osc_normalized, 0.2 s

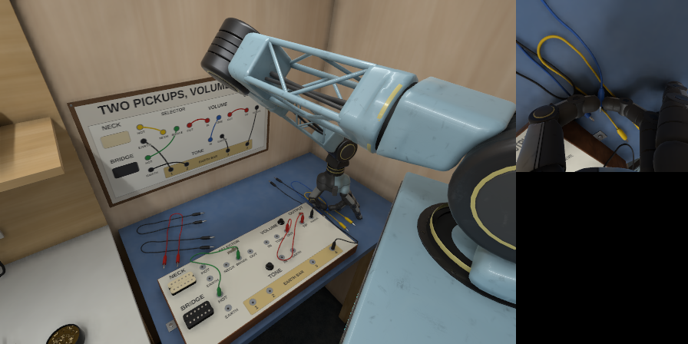R 366 -444 6, -3 -1 -100, -89 -45 3, 2, tips 0 -15 158, 30 112 168, 0 10 160, -30 110 168. Base. Camera 182 341 724, 44 -68 -59, -84 -55 2

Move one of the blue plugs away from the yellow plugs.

[0.000, 0.000, 0.025, 0.000, 0.000, 0.000, 1.00, 0.000, 0.000, 0.000, 0.000, 0.000, 0.000, 0.000, 0.000, 0.000, 0.000, 0.000, 0.000, 0.000, 0.000, 0.000]
